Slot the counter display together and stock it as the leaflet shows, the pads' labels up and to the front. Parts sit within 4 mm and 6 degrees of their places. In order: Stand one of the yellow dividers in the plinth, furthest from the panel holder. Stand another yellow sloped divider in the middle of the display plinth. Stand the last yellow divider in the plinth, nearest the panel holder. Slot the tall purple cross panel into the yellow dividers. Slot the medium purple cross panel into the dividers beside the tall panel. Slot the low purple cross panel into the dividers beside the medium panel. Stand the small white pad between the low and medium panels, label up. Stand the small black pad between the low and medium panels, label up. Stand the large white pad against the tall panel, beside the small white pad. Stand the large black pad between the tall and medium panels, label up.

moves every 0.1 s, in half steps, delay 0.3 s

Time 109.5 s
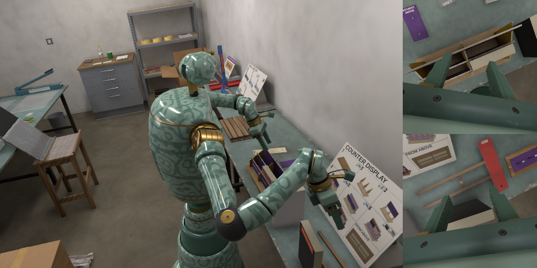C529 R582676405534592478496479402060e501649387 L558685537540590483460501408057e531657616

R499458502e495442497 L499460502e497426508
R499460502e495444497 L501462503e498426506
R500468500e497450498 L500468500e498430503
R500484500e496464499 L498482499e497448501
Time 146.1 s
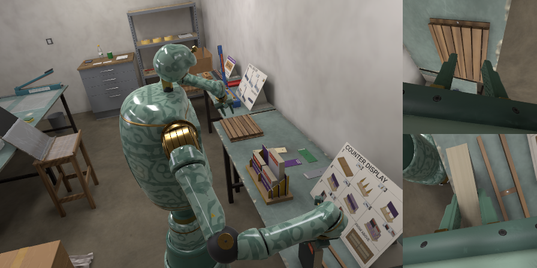C529 R564702408497591541600502504026e495650372 L518685639525592531403524508040e437610630

R502414572484500482500
R501414586482500478500
R503412590482500476500
R503412592482500476500e558492526
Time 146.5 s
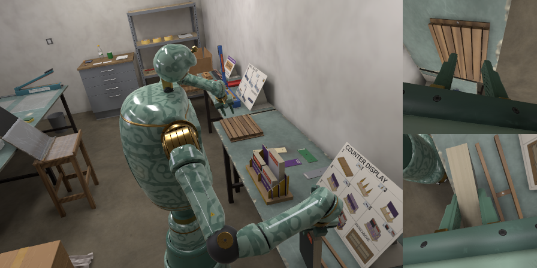C529 R564692413502593536600496504026e495647369 L518685639525592531403524508040e437610630

R501416594484500476500e572496540
R501418598488500478500
R501422600490500482500
R499422604492498486500
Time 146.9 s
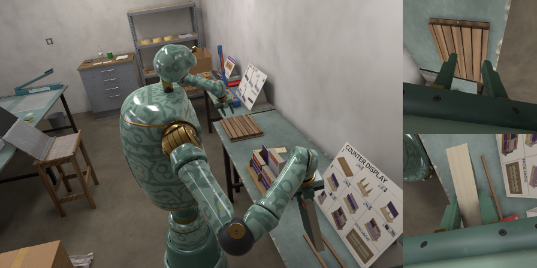C529 R565675431518596522598481505026e504642372 L518685639525592531403524508040e437610630

R497426608496496488500
R495430612500496490500e583456587
R495434614504496492500e573458592
R493438616506496496500e563454594
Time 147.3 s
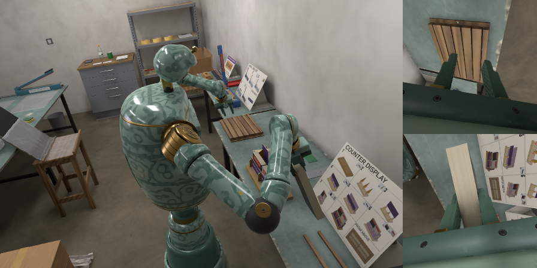C529 R566659451530594513595469508026e523637384 L518685639525592531403523508040e437610630

R491442618508496498500e553454598
R489444620510494500500e543460600
R487448622512494502500e533466604
R487452622512494506500e523470606
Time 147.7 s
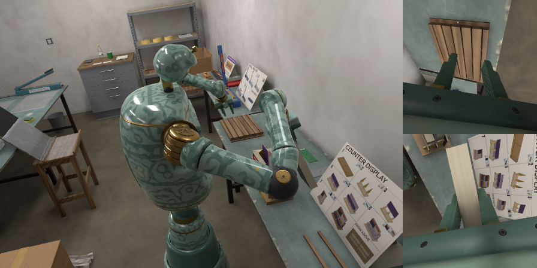C529 R565646475534593514593464510026e539627403 L518685639525592531403523508040e437610630

R485460622510494508500e513476610
R483468624508494512500e505480612
R481480628508496518500e495488616
R479488630508496522500e485492620
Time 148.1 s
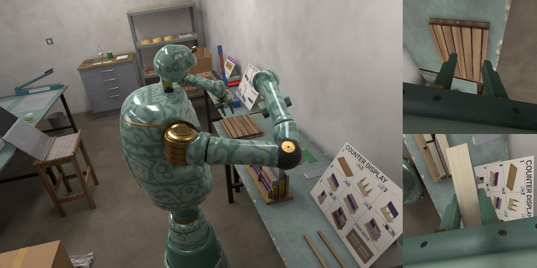C529 R563635501531592522593466512026e547620425 L518685639525592531403524508040e437610630

R477500630506494524500e473500620
R475514624506494526500
R477538616506494528500
R481562600504496524500
